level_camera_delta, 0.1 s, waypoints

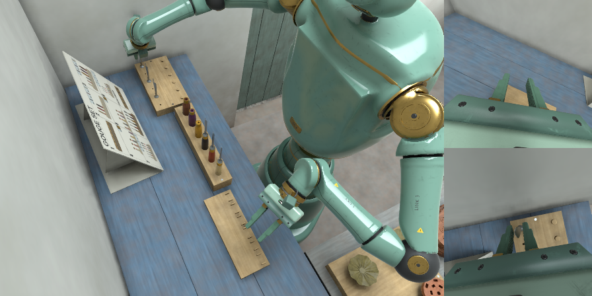R -273 954 1014, -19 90 39, 90 0 44, 20. L 142 849 272, -61 60 -52, -65 -1 76, 36. Base. Camera 1814, 5 85 52, 100 -6 0

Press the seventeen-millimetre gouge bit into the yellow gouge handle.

R500500500500500500480 L499500501 B499500500
